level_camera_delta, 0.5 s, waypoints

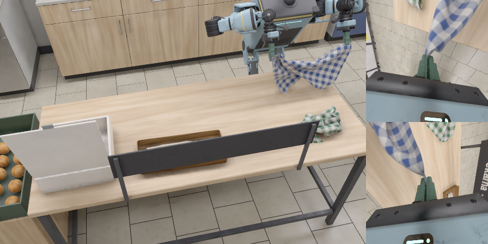R 449 1101 1578, 11 85 -52, 16 -53 -83, 2. L 883 1105 1675, 11 83 -54, -16 55 82, 2. Base. Camera 1386, -2 71 70, 100 3 0

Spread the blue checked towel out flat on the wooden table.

R487475496480500496498 L511472489484500496498 B500500500
